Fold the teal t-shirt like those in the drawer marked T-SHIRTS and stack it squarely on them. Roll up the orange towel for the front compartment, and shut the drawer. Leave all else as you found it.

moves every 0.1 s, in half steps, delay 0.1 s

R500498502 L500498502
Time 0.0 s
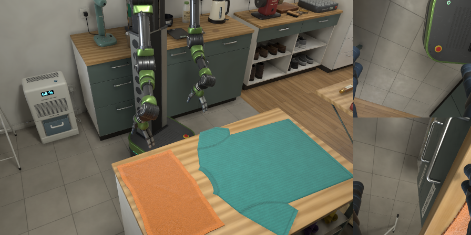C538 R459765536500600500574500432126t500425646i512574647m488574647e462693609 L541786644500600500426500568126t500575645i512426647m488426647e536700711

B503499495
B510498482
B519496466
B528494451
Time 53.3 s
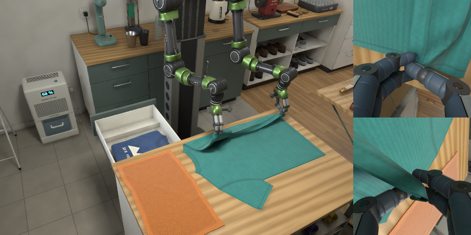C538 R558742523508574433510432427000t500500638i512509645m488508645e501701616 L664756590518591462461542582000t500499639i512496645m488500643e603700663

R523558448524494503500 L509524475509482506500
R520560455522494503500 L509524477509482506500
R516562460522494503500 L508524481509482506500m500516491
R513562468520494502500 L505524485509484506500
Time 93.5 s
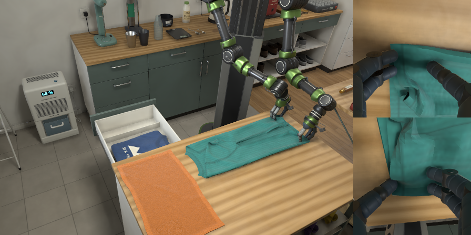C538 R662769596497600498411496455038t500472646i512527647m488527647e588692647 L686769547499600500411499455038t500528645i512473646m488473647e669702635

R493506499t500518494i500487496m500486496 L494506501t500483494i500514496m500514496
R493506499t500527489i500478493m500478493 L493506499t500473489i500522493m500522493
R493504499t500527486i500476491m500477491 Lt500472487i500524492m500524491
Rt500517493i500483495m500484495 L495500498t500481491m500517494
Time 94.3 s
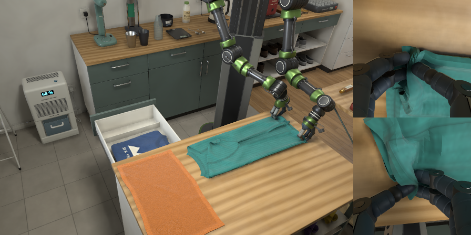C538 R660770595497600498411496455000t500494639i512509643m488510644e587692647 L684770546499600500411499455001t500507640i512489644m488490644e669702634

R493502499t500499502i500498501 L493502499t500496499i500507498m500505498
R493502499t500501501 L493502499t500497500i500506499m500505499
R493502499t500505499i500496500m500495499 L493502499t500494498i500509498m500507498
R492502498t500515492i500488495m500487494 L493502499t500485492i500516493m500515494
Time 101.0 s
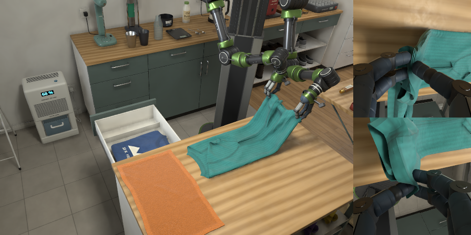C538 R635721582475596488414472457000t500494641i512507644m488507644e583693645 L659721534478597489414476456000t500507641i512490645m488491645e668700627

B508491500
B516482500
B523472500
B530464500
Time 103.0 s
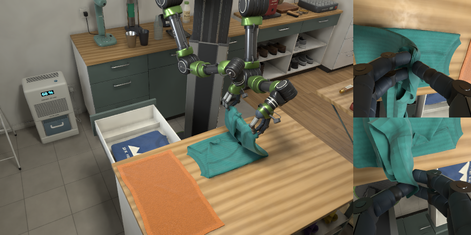C538 R573721551475596487414472457000t500494641i512507644m488507644e521693614 L598721503478597489414475456000t500507641i512490645m488491645e605700596

hold
hold
hold
hold
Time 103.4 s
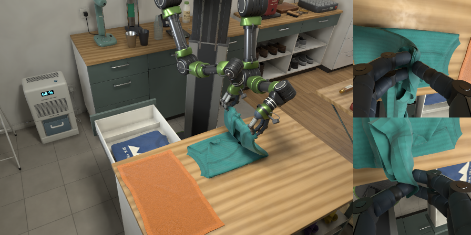C538 R572721551475596488414472457000t500494641i512507644m488507644e520693614 L596721502478597489413476456000t500507641i512490645m488491645e605700596

hold
hold
hold
R484504495502500495500 L482504496502500495500
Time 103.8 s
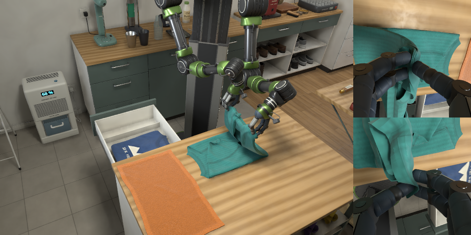C538 R572721551475596488414472457000t500494641i512507644m488507644e520693614 L597721503478597489413476456000t500507642i512490645m488491645e605700596

R468510488504500491500 L468510488504500491500
R455518481507500487500 L454516482507500487500
R449522478507500485500 L450520480506500485500
R449526478507500485500 L447524479506500485500
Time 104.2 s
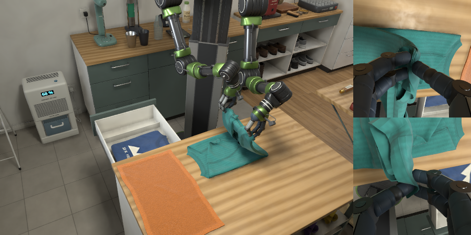C538 R568723548480597490413478456000t500494641i512507644m488507644e518694613 L592723500483598492412481456000t500507641i512490645m488491645e604700594

R449528478507500485500 L448528480506500485500
R450532480506500485500 L448530480506500485500
R449536478506500485500 L448536480507500485500
R447542479506500485500 L447540479507500485500
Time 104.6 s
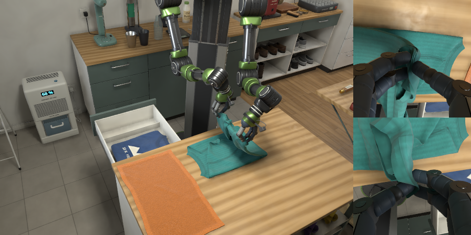C538 R560728544489599494411487456000t500494641i512507644m488507644e512695613 L584728497492600496411491455000t500507641i512490645m488491645e601699590

R446546477507500487500 L446546477506500485500
R447552479508500486500 L447550479507500487500
R449554478508500486500 L448552480507500487500
R449556478506500485500 L448554480507500487500
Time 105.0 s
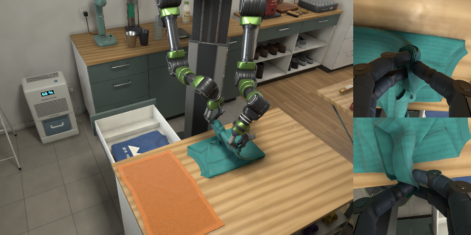C538 R551737540497600499411496455000t500494641i512507644m488507644e507696613 L575737493500600500411500455000t500507641i512490645m488491645e597697586

R449556478506500485500 L448556480506500485500
R450560480506500485500 L450558480506500485500
R453560480506500485500 L451560481506500485500
R455558481506500485500 L454558482506500485500
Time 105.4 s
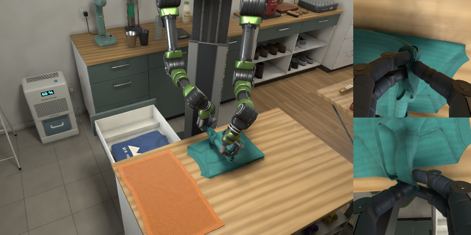C538 R543746536505600503411506455000t500494641i512507644m488507644e502696611 L567746489508600505411509455000t500507641i512490645m488491645e592694581

R459554484506500485500 L457554485506500485500
R465548485507500487500 L464548488505500488500
R467544486505500488500 L466542489505500488500
R471538489505500488500 L472536490503500489500
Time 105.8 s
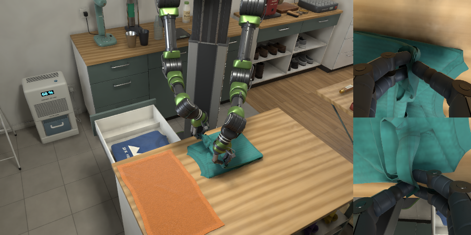C538 R537756533513599507412515456000t500494641i512507644m488507644e499694607 L561756486516598508412518456000t500507641i512490645m488491645e587690574

R474534489506500490500 L473532492503500489500
R477530492506500490500 L477530495504500491500
R481526494504500491500 L481524494504500491500
L487516498503500494500
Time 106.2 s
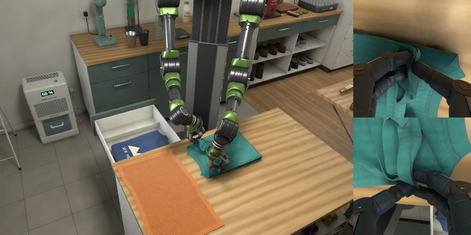C538 R533762531519598510413522456000t500494641i512507644m488507644e497692603 L556762484522597511414525456000t500507641i512490645m488491645e583685568

hold
hold
hold
hold
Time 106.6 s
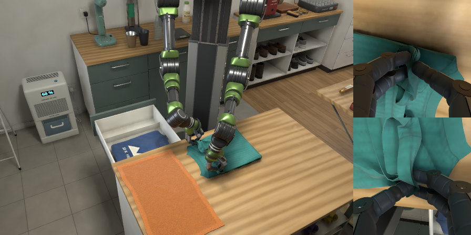C538 R532763531521597510413524456000t500494641i512507644m488507644e496691601 L555763484524596512414527456000t500507641i512490645m488491645e581683565

hold
R498500501502500499500
hold
hold
hold
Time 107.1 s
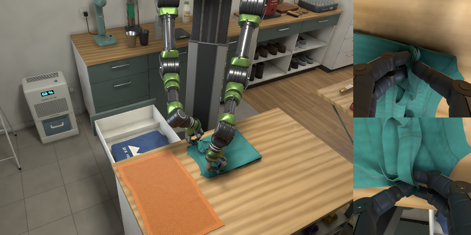C538 R532763531521597511413524456000t500494641i512507644m488507644e496691600 L555763484524596512414527456000t500507641i512490645m488491645e581683565

hold
hold
R501498502
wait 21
R496502502 L496502500
R493508499498500501500m500482491 L493506499
R489508497495500507500t500514493i500488495m500488495 L489508497497500506500t500485492i500515493m500514493
